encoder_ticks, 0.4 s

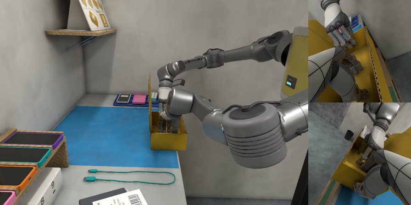R joints 41 64 -48 110 103 -54 -47, 561 -220 892, 1 14 -99, 8 99 14, 5, tips 17 40 132, 23 60 134, 7 62 133, -11 67 130. L joints 65 33 -81 107 56 -46 19, 556 -81 868, 0 -1 -100, -28 96 -1, 48, tips 13 -19 134, 26 -84 135, 6 -82 135, -11 -84 131. Torso joints 745. Base. Camera 632 732 1316, -1 -94 -34, -100 0 3
2517,2779,1500,3302,3225,1431,1515,5,17,40,132,23,60,134,7,62,133,-11,67,130,2786,2425,1131,3271,2688,1528,2266,48,13,-19,134,26,-84,135,6,-82,135,-11,-84,131,745,0,0,2048

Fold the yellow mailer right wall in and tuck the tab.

2519,2779,1503,3300,3230,1428,1514,0,14,62,124,22,43,128,6,55,131,-11,62,130,2776,2422,1126,3262,2678,1532,2266,33,14,-22,134,25,-81,135,6,-82,136,-11,-83,132,745,0,0,2048
